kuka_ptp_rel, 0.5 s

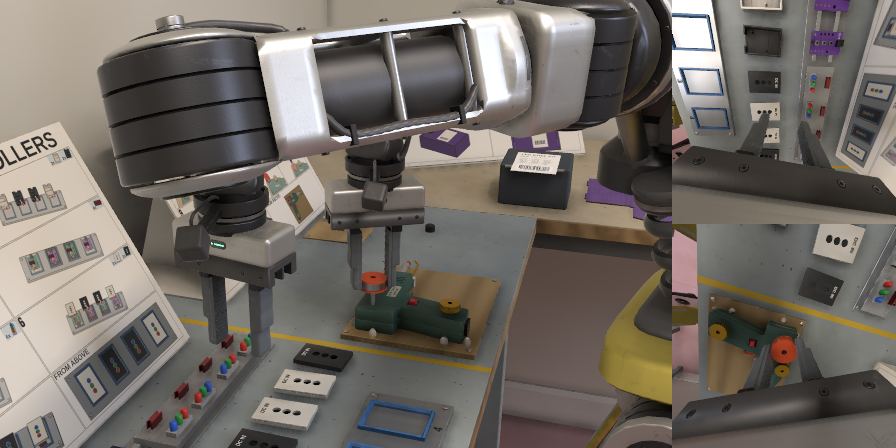R joints 62 7 -84 102 -117 97 136, 325 49 76, 0 0 -100, 70 72 0, 31. L joints 93 73 -112 127 79 -74 150, 329 286 101, 0 0 -100, 100 10 0, 41. Torso joints 419. Base. Camera -163 810 495, 54 -76 -36, -82 -58 -1

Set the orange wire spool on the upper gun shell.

R: PTP_REL {A1 -1.59, A2 0.21, A3 -1.68, A4 -1.42, A5 -1.98, A6 -2.20, A7 -0.85}
R: GRIP(26.6)
